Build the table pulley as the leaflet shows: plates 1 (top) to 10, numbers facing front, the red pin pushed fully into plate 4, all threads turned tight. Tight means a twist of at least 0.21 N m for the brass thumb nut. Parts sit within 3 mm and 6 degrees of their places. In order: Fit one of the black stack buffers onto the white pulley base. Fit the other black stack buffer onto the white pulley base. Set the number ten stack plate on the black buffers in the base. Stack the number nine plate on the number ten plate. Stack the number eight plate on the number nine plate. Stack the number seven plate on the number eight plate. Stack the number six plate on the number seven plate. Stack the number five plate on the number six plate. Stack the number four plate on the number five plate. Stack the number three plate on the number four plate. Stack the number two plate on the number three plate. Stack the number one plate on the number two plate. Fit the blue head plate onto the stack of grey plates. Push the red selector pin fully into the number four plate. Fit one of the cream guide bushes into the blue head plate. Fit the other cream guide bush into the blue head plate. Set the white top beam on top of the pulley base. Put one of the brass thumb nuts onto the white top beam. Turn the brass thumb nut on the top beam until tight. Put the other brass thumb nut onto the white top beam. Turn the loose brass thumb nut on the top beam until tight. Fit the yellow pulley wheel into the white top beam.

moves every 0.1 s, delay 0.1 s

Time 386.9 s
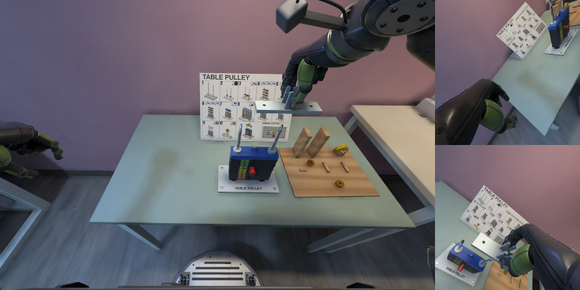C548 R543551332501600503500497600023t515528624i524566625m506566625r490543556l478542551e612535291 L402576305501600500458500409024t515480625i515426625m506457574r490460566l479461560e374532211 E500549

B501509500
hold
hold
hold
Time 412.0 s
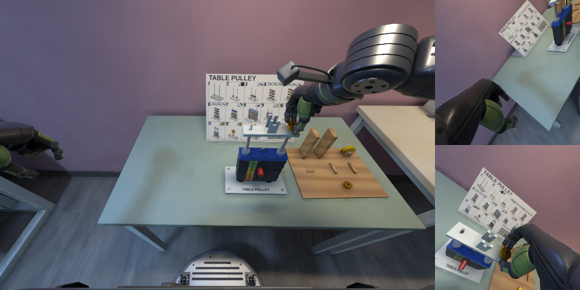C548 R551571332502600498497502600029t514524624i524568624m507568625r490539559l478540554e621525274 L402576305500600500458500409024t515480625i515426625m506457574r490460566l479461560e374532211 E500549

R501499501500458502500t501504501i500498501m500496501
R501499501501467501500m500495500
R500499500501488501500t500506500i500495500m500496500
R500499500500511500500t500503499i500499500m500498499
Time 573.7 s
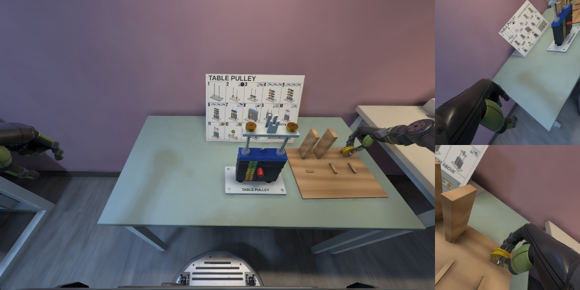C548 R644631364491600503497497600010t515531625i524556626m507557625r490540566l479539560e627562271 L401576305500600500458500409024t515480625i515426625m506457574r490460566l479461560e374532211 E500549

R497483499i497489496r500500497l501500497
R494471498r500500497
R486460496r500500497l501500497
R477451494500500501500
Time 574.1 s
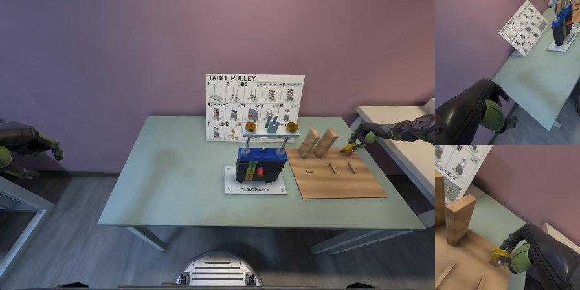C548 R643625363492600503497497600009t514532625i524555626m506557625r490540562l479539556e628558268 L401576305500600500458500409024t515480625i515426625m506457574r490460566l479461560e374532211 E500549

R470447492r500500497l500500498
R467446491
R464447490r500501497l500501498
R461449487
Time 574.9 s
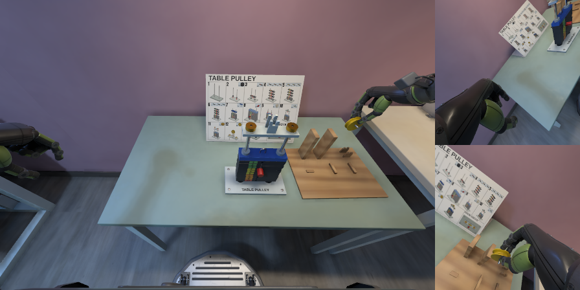C548 R611580353492600504497496600009t514532625i525555626m506557625r490541557l479541552e633546254 L401576305500600500458500409024t515480625i515426625m506457574r490460566l479461560e374532211 E500549

R446468485t504517495r500501499l500501499
R444470486
R444471486499500501500
R443471485
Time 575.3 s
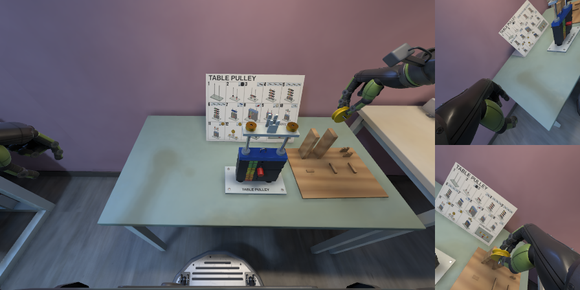C548 R591568347492600504497496600009t514532625i525555626m506557625r490542556l478542551e632543258 L401576305500600500458500409024t515480625i515426625m506457574r490460566l479461560e374532211 E500549

R443470485e488478524
R444470485e484474526
R444472484i496488496r500501499e481473527
R444476484e477471527
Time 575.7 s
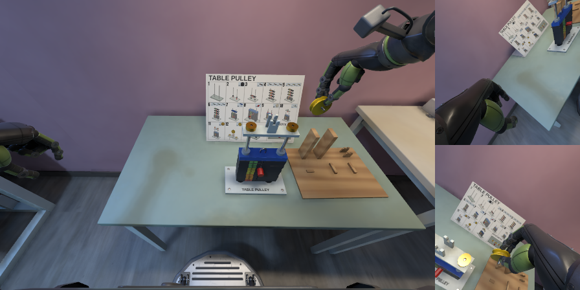C548 R563554340492600504497496600009t514532625i525555626m506557625r490542556l478542551e625531271 L402576305500600500458500409024t515480625i515426625m506457574r490460566l479461560e374532211 E500549

R447484484500502501500
R453495484500503501500
R466503487
R482506493499501500500
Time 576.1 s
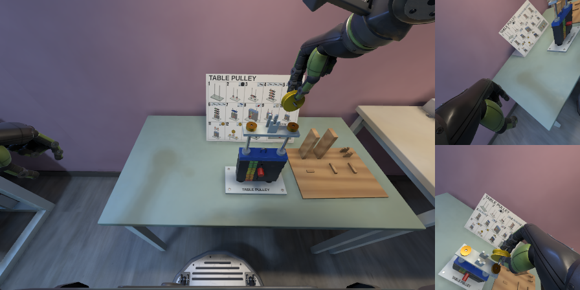C548 R543549334491600504500496600009t514532625i524555627m506557625r490543555l478542551e617523279 L402576305500600500458500409024t515480625i515426625m506457574r490460566l479461560e374532211 E500549

R494505497
hold
R501500500
Rt504517495i497488495m500495498
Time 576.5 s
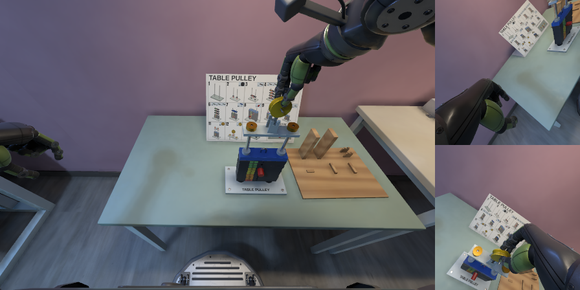C548 R538551332492600503501497600009t514532625i524555627m506557625r490543555l478542550e614522282 L402576305500600500458500409024t515480625i515426625m506457574r490460566l479461560e374532211 E500549

hold
hold
hold
R503500500
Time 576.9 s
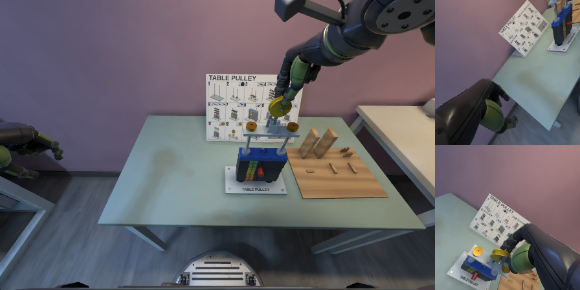C548 R538551332492600503501497600009t514532625i524555626m506557625r490543555l478542550e614522282 L402576305500600500458500409024t515480625i515426625m506457574r490460566l479461560e374532211 E500549

hold
hold
hold
R500504502501506500500
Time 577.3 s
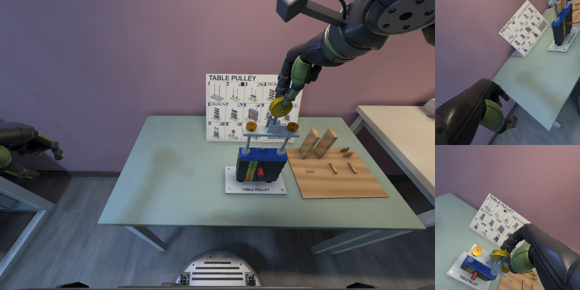C548 R538551332491600503501497600009t514532625i524555626m506557625r490543555l478542550e614522282 L402576305500600500458500409024t515480625i515426625m506457574r490460566l479461560e374532211 E500549

R499510504501511500500
R499516504500508499500
R500518502
R501517500e502504500
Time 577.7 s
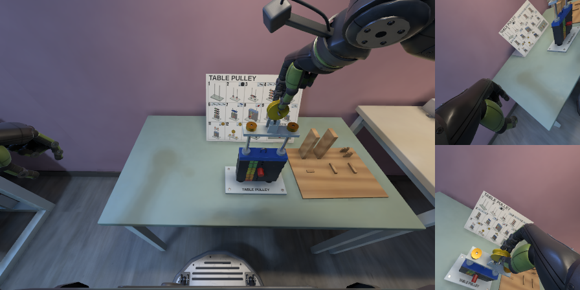C548 R538555333493600505511496599009t514532625i524555626m506557625r490543555l478542550e612522284 L402576305500600500458500409024t515480625i515426625m506457574r490460566l479461560e374532211 E500549

R502514499
R502510499
R501507500
R501504501
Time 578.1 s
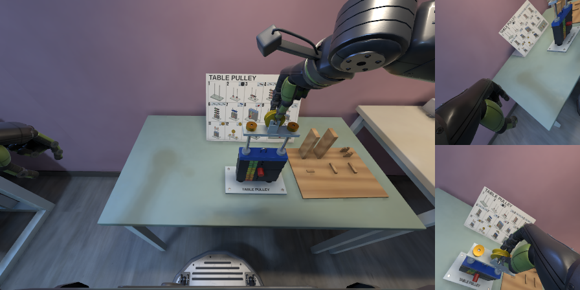C548 R538561333493600505511496599009t514532625i524555626m506557625r490543555l478542550e613523284 L402576305500600500458500409024t515480625i515426625m506457574r490460566l479461560e374532211 E500549

hold
hold
Rt504513496i498490496m500497499
Rt501504499i499497499m500499500
Rt500499500i500501500m500501500
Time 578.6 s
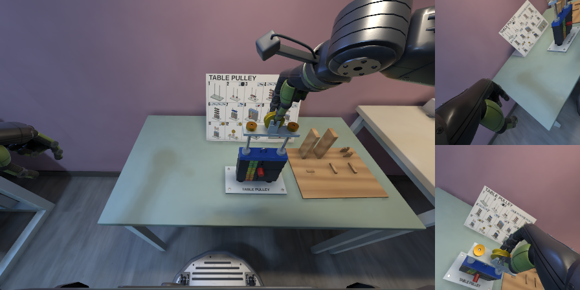C548 R538562333493600505511496599009t514532625i524555626m506557625r490543555l478542550e613524284 L402576305500600500458500409024t515480625i515426625m506457574r490460566l479461560e374532211 E500549

Rt500497500i500503500m500503500
Rt500495500i500505500m500505500
Rt501489500i500513499m500512500r500498504l500499504
Rt501493500m500510500r500499503l500499503
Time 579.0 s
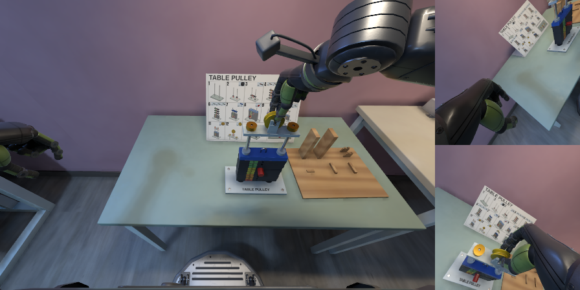C548 R538562333493600505511496599018t514527625i524559626m506561626r490543556l478542551e613524284 L402576305500600500458500409024t515480625i515426625m506457574r490460566l479461560e374532211 E500549

Rt501498499i500509499r500498507l501498506
Rr500499504l500499503
Ri500501500
Rt500501500r500500502l500500502
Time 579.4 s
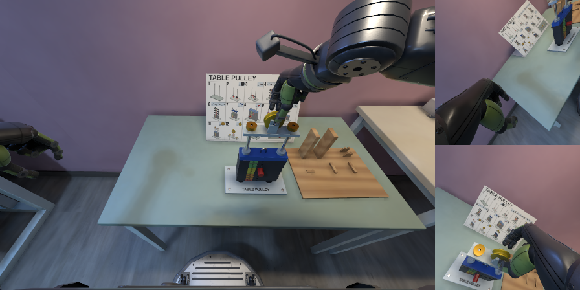C548 R538562333493600505511496599031t515524624i524570625m506570626r490540562l478540556e613524284 L402576305500600500458500409024t515480625i515426625m506457574r490460566l479461560e374532211 E500549

hold
Rr500500502
Rr500500502l500500502
Rr500500502
R501498500
R501491500
R502484499
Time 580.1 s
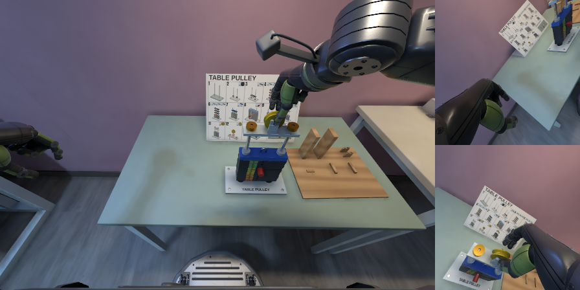C548 R538561333493600505511496599031t515524624i524570625m506570626r490540566l478540559e613523284 L402576305500600500458500409024t515480625i515426625m506457574r490460566l479461560e374532211 E500549

R509479495500498500500
R519480491500496500500
R534492485500493499500
R546508480499489498500
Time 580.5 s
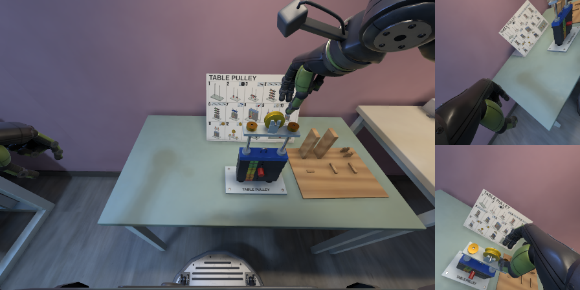C548 R544554331493600505507496600031t515524624i524570625m506570626r490540566l478540559e616523280 L402576305501600500458500409024t515480625i515426625m506457574r490460566l479461560e374532211 E500549

R553517477499487498500
R554521476499487498500
R553521476500487498500
R553521476499487497500
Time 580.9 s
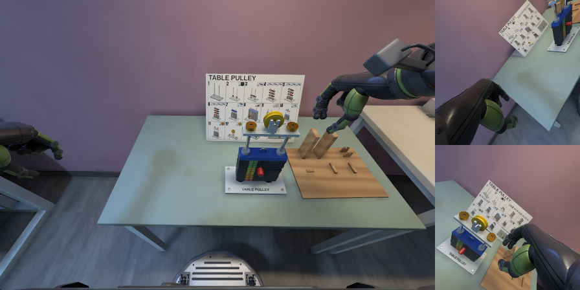C548 R566561320495600502488497599031t515524624i524570625m506570626r490540566l478540559e631538259 L401576305500600500458500409024t515480625i515426625m506457574r490460566l479461560e374532211 E500549

R553521476499487497500
R552521477499487498500
R551520478499488498500e496530450
R547519479499489497500
